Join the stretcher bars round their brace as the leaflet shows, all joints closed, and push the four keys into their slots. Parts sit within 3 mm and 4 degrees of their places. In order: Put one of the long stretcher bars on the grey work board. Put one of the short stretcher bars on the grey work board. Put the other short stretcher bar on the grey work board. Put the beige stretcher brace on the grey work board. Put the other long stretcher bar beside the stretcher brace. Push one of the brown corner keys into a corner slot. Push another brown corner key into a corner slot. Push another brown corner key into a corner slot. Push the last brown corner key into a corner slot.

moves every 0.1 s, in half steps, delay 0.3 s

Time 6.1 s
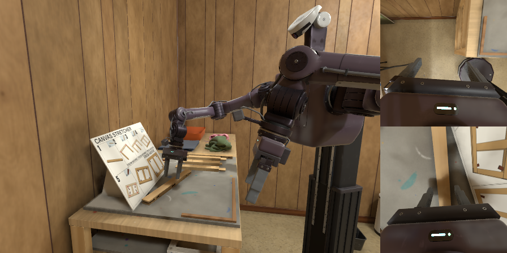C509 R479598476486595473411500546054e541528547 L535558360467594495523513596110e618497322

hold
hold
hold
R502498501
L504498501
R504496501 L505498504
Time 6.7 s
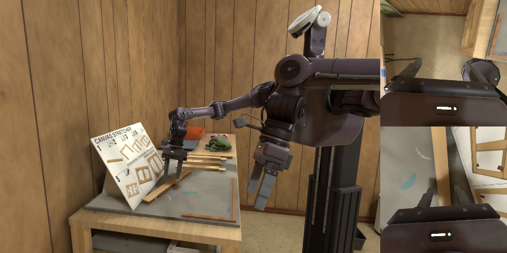C509 R479598476486595473411500546054e541527547 L536560358468594486516519597110e616494323

L503498503
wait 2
R501514496
R498528491
R498528493
R499522496500500500460
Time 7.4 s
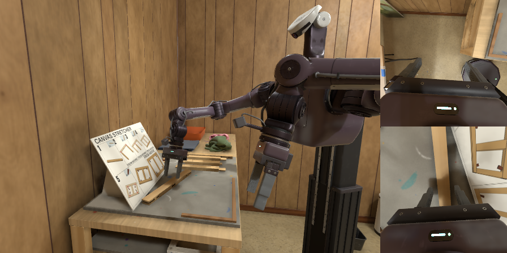C509 R479598476486595473411500547054e541527547 L537560358468594487516519597110e616494323

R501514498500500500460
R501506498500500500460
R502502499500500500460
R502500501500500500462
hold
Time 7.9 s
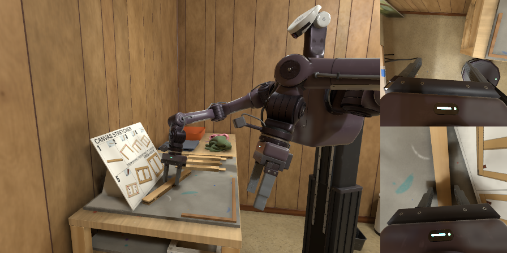C509 R478605475486595473411500546045e541530545 L536560358468594487516519597110e616494323

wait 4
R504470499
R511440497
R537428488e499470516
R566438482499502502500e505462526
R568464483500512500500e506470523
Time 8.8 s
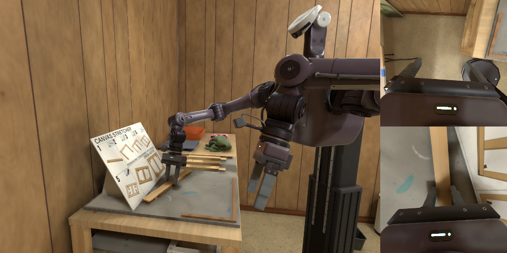C509 R478603474486595473411500546035e540529545 L536560358468594487516519597110e616494323

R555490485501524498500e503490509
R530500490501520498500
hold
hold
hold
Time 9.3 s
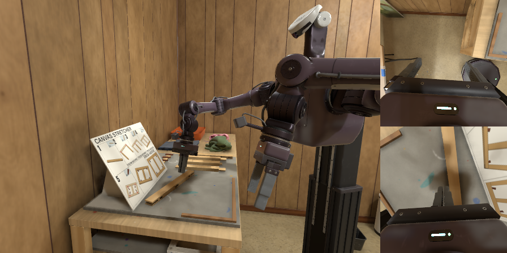C509 R492590470483595475416500555000e542522550 L537560358468594487516519597110e616494323

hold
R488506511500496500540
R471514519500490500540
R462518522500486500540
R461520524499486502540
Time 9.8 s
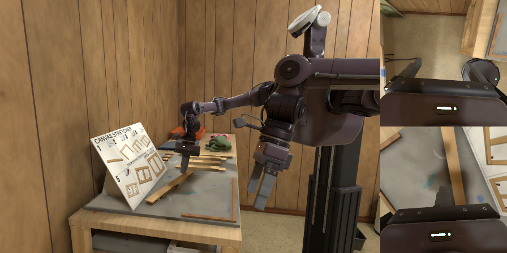C509 R493590470483595475418500558000e542522550 L536560358468594487516519597110e616494323

R474524517499488502540
R489524509500492500540
R497514503500496500531
hold
hold
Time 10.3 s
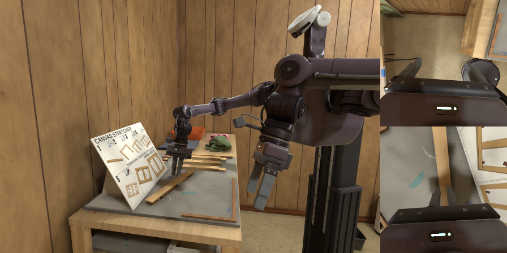C509 R483596475485595474412500548023e541523550 L536560358468594487516519597110e616494323

hold
R499512496
R495526490
R497528491
R498522493500500500460
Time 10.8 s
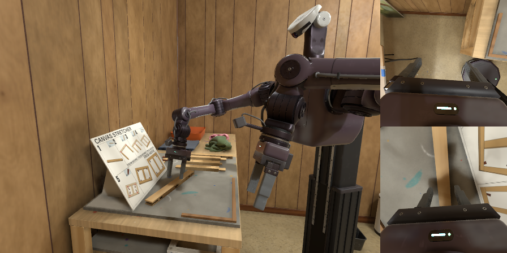C509 R483598475486595473411500546054e541523549 L537560358468594487516519597110e616494323

R501514498500500500460
R502506499499500502460
hold
R502500501500500500460
R500498500500500500463
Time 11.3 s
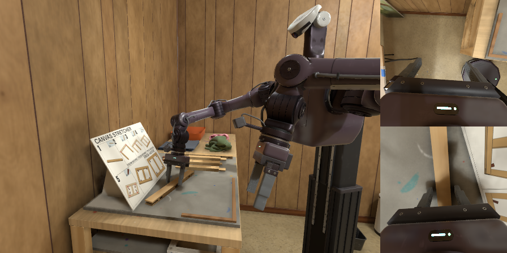C509 R482605473486595473411500546054e540526546 L536560358468594487516519597110e616494323

hold
hold
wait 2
R504470501
R513440500
R540432491
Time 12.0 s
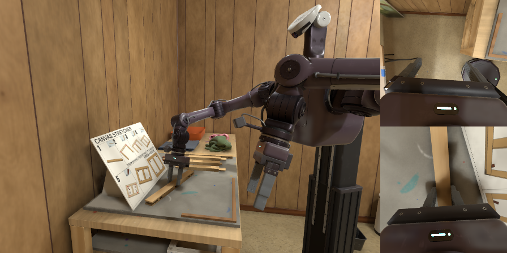C509 R481605473486595473411500546035e540526546 L536560358468594487516519597110e616494323

R566442482500502500500
R564464482500514500500
R548488487501526498500
R532500491501532498500e497498497
R523500492500534500500e494490498
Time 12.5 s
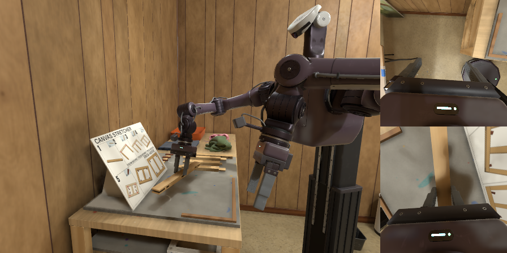C509 R491591470484595474413499548035e541522550 L537560358468594487516519597110e616494323

R523498494500536500500e492490493
R525498495500536500500e490492491
R525498495500536500500e486484490
R525498495500536500500e482476484
R523498494500536500500e479472479
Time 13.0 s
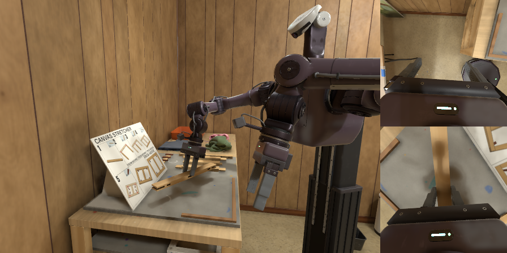C509 R499590468478595480433500574035e541521550 L536560358468594487516519597110e616494323

R523500494500536500500e478472477
R523500494500538500500e475468472
R525498495500538500500e475468465
R525496495500536500500e476468461
R525498495500536500500e476468461
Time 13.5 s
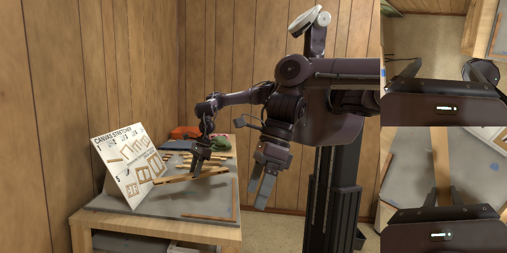C509 R505591466472595489462500593035e537515546 L536560358468594487516519597110e616494323

R525498495500536500500e475462457
R525498495500536500500e477460451
R523498494500538500500e479462446
R523498494500538500500e483460445
R524498497500536500500e487462446
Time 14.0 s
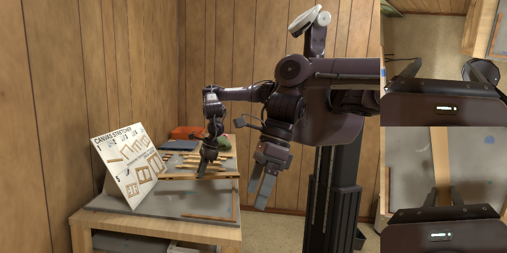C509 R511591464469595499497500600035e530505536 L537561358468594487516519597110e616494323

R524498497500536500500e491462447
R525498495500538500500e493462448
R523498494500538500500e496462443
R523498494500536500500e500462446
R522498496500536500500e503466449
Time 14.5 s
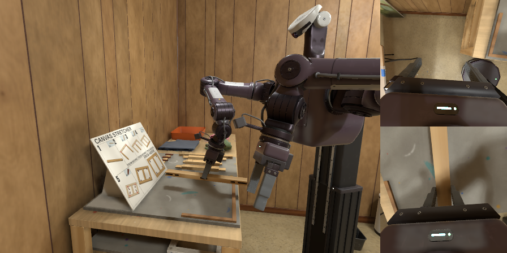C509 R517591462471595510533500595035e526494522 L537560358468594487516519597110e616494323

R522498496500536500500e506466452
R524498497498536499500e507478456
R524498497500536500500e507478462
R522500496500536500500e504490466
R522500496500538500500e502498471
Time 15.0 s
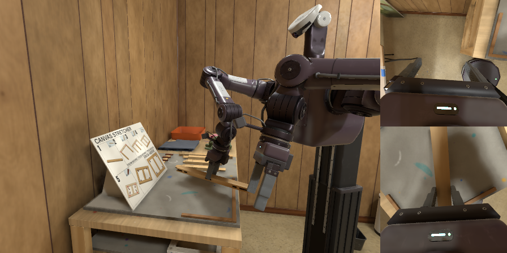C509 R523591461476595520564500577035e527484507 L537561358468594487516519597110e616494323

R525498495500538500500e507486471
R525498495500536500500e505492476
R524500497500536500500e500504485
R522504496500536500500e503496482
R522506496500536500500e504498480
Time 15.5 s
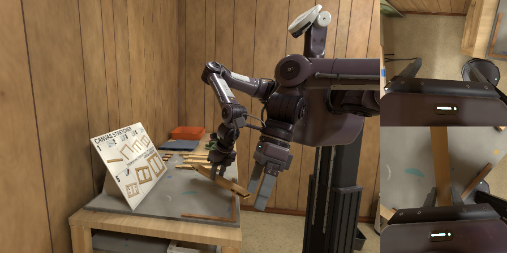C509 R529591459485595527587500550035e528480498 L536561358468594487516519597110e616494323

R520508496500536500500e497512489
R520510498498536499500e495518496
R517514499498536499500
R515516500500536500500
R513516500500536500500
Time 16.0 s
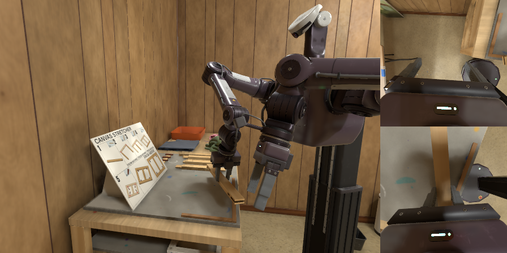C509 R535592457495595530599500516035e529481493 L537560358468594487516519597110e616494323

R511518499500532500500
R508526500499522502500
R506532500499510502500
R504522501
hold
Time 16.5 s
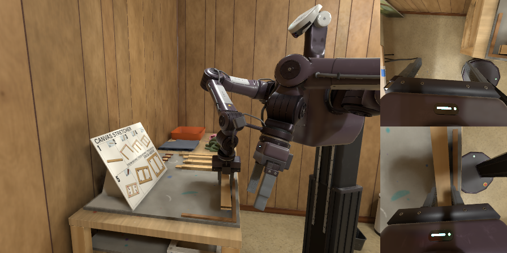C509 R538598456505595530599500483035e527487494 L537560358468594487516519597110e616494323

hold
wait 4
R501500504
hold
hold
hold
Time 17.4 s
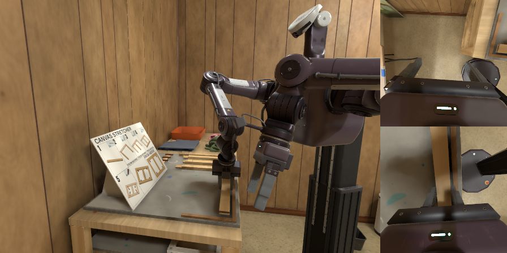C509 R538602456505595530598500481035e526491493 L537560358468594487516519597110e616494323

R505510497
R509520492
R512514489
R512502487
R509500490
R505500497498500499500
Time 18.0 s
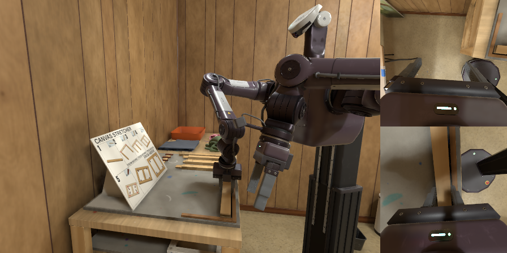C509 R539605455505595530598500481035e526493492 L537560358468594487516519597110e616494323

hold
hold
R506500500498500499513
hold
hold
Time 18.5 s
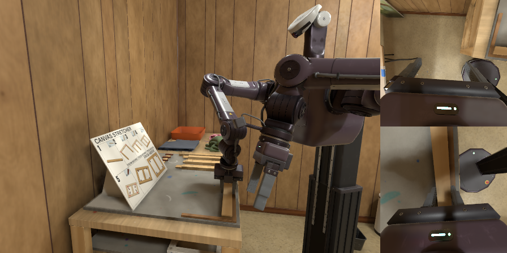C509 R540605454505595530598501481035e527493490 L536560358468594487516519597110e616494323

hold
hold
hold
R499500504
hold
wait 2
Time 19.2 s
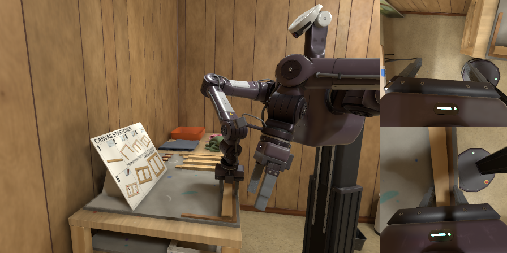C509 R541605453505595530598500481048e527494490 L537560357468594487516519597110e616494323

R499472504500498500500
R493448510498494499506e503460518
R474456525496482499500e503454532
R454474542494470498500
R443488552494466498500
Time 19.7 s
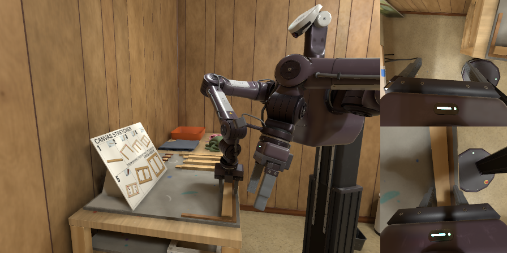C509 R540603453506595530598500482048e527492491 L537560357468594487516519597110e616494323

R440496555494466498500
R440498555494464500500
R441498551496464501500
R443498552496464501500e503502559
R442500554496464501500e503516568
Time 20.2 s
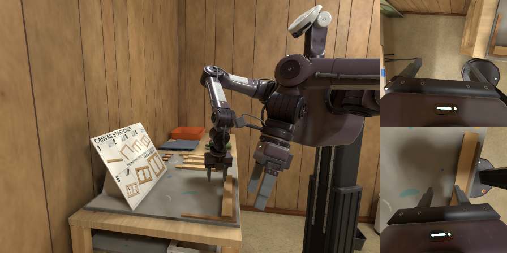C509 R527596464500597526600498508054e527483504 L536560358468594487516519597110e616494323

R440500555498466501500e505522568
R440500555499466502500e508526565
R443500556499464502500e513528569
R447498557499464504500e518532572
R458498564499464504500e524526572
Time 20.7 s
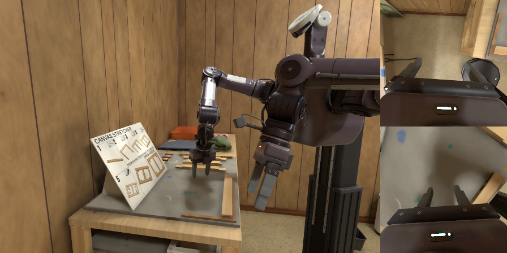C509 R510596478492598520591499541054e528483522 L537560358468594487516519597110e616494323

R468498572499464504500e532524574
R487498578501464502500e543520580
R508500578501464502500e551522580
R529500571503464505500e566530587
R545498566503466505500e578536586
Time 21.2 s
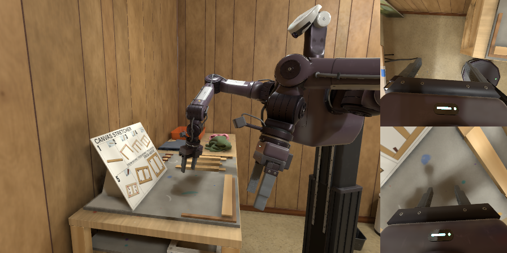C509 R497596495483597515572502569054e535491543 L536560358468594487516519597110e616494323

R554498562503466505500
R558500557505466506500
R558500551505466506500
R553500545505468506500
R540506535503476503500
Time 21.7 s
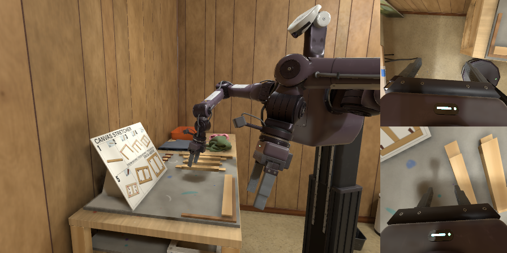C509 R505596515475596510545502590054e555499567 L536560358468594487516519597110e616494323

R525512522501486502500
R511510512502492501500
hold
R501500498500500500500
R502498499
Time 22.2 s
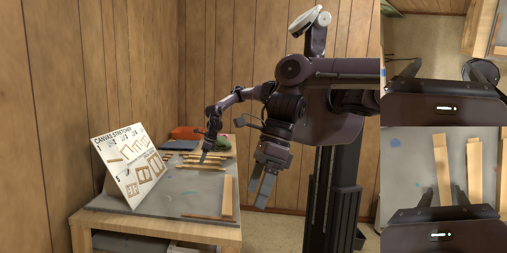C509 R517597526469595506521500598054e579505579 L537560358468594486516519597110e616494323

hold
hold
R502498499
hold
R502498499
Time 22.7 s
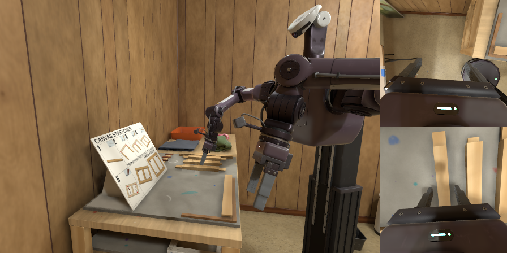C509 R517598526469595506520500598054e580505579 L536560358468594487516519597110e616494323

hold
hold
R498514501
R494528500
R493528502
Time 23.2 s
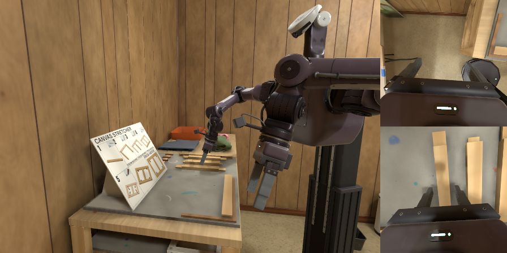C509 R517598526469595506520500598054e580505579 L536560358468594487516519597110e616494323

R493520502500500500460
R498512501500500500460
R500508500500500500460
hold
hold
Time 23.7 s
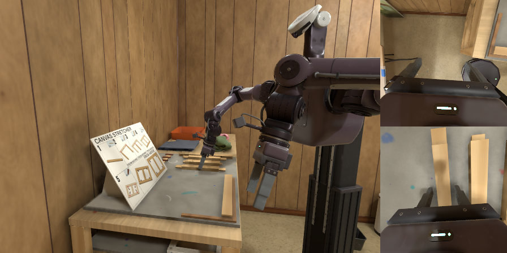C509 R515604526470595506520500598054e576505578 L536560358468594486516519597110e616494323

R502498501499500502460
R502498501499500502490
R502498501500500500490
R502498499500500500490
hold
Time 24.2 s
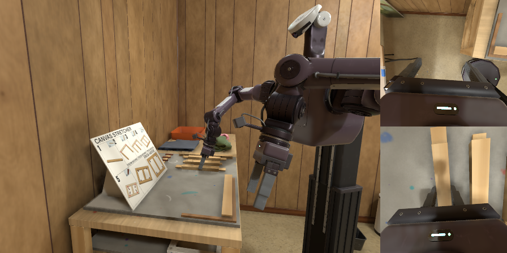C509 R515605526469595506520500598035e575505577 L536560358468594487516519597110e616494323

hold
R502498501
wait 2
R501472496
R496446486
R484450456
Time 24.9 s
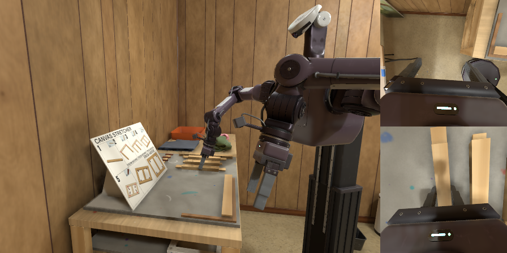C509 R515605526469595506520500598035e575505577 L536560358468594486516519597110e616494323

R471468424e402484458 Le496500501
R462484405e380486441
R464496399e384490427
R466498398e396488416
R470498399
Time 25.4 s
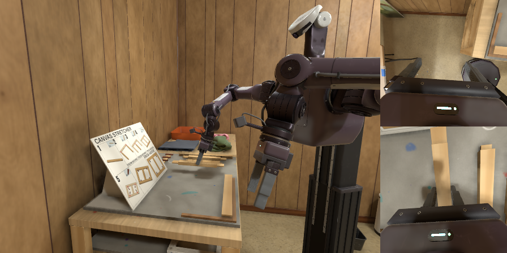C509 R510595514469595506520500598035e566503574 L537560358468594486516519597110e616494323

R474496400
R476498399
R477498397
R477498395
R481498396e460500396
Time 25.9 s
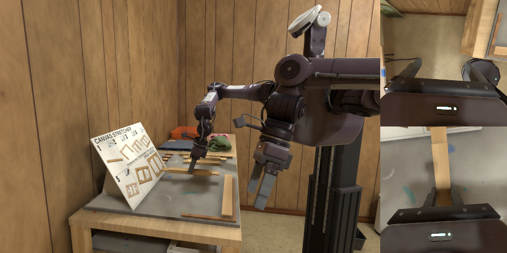C509 R500595486469595506520500598035e539500551 L537560358468594486516519597110e616494323

R483498397
R487496398e477494391
R491498399e486486387
R491496397
R493498398
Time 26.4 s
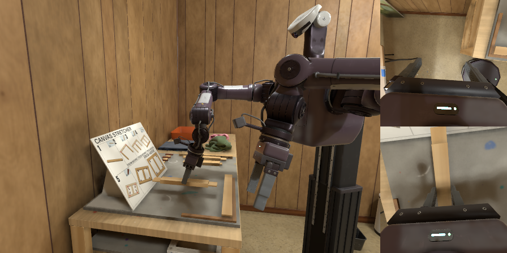C509 R494595456470595507520500598035e526501522 L536560358468594487516519597110e616494323

R495506405
R497516420
R500528450
R501534482
R501522498
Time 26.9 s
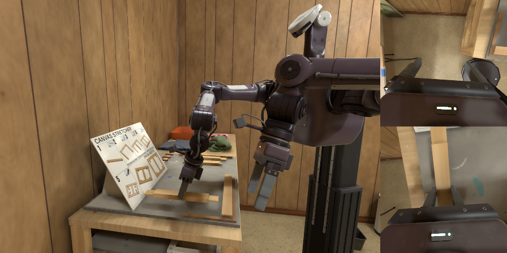C509 R492596428470595507520500598035e525502493 L537560357468594487516519597110e616494323

hold
hold
hold
hold
hold
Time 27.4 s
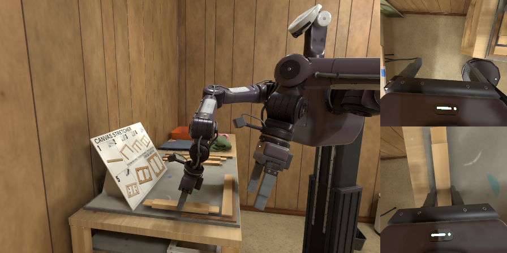C509 R492602423469595506520500598035e527506485 L536560358468594487516519597110e616494323

R501498504
R500498506
hold
hold
hold
R504510499
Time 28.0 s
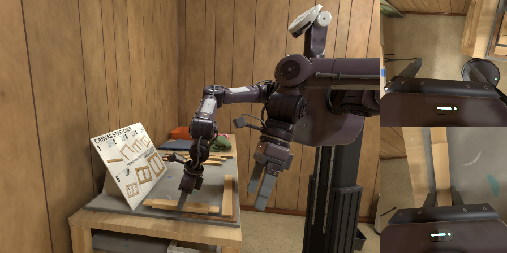C509 R492602423469595506520500598035e527506485 L537560358468594487516519597110e616494323

R509520498
R509514497
R508502494
R514500494
R520500498
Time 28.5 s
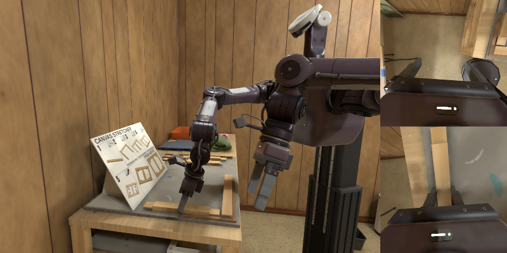C509 R493605423469595506520500598035e528508485 L537560358468594487516519597110e616494323

R522500496
R524500497
R524500497
R524500497
R524500497
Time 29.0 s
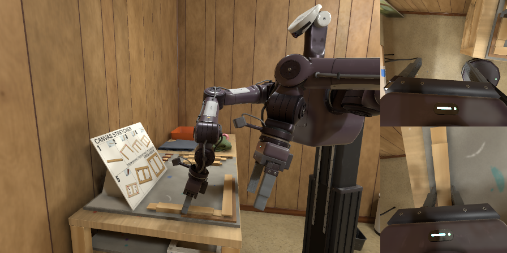C509 R496605421469595506520500598035e528508483 L537560358468594487516519597110e616494323

R524500497
R520500498
R515500498
hold
hold
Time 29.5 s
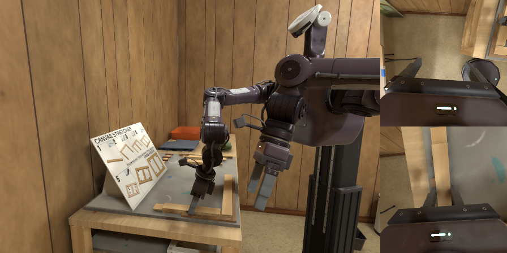C509 R502605420469595506520500598035e528508483 L537560358468594487516519597110e616494323

R506500500500500500513
hold
hold
hold
hold
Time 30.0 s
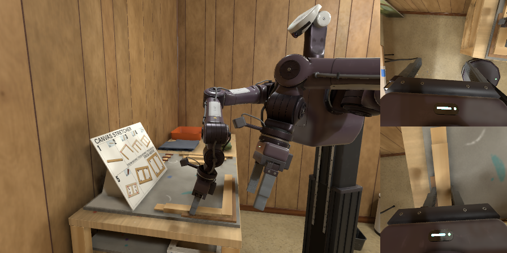C509 R503605420469595507520499598035e528509483 L536560358468594487516519597110e616494323

hold
hold
hold
R500470508e497472503
R494446519500500500495e494444513 Le496504501
R482452553e487452542
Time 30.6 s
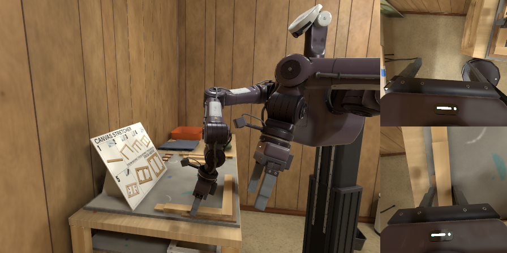C509 R504605420469595506520500598048e528509482 L537560358468594487516519597110e616494323

R472476588501500498500e483470576
R464490604
R464498606
R468500607
R472498606
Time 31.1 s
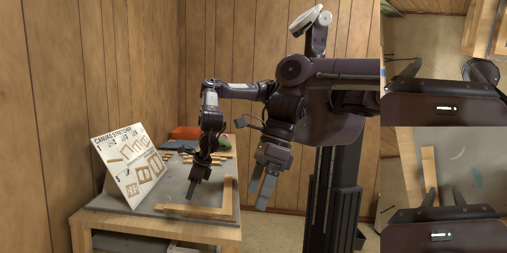C509 R499596433470595506520500598043e526499493 L537560357468594487516519597110e616494323

R476498608
R480498609e518492591
R485498611e525488589
R492500610499500498500e532494589
R498500610e540494589
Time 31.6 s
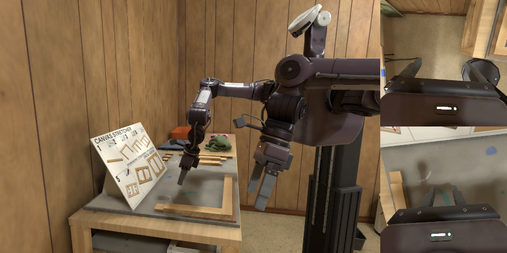C509 R490596463470595506520500598043e526496520 L537560358468594487516519597110e616494323

R504498612
R511498610
R516500607e562522586
R521500609
R528500609
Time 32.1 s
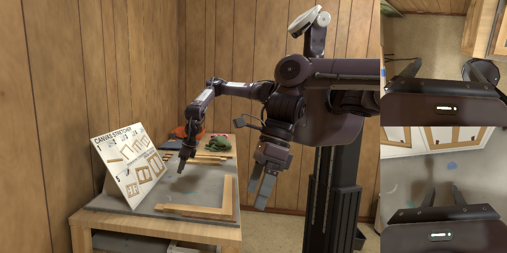C509 R489596493471595506519500598043e536494546 L536560358468594487516519597110e616495323

R533498604
R538498601
R545498601501500498500
R550500599
R555498596
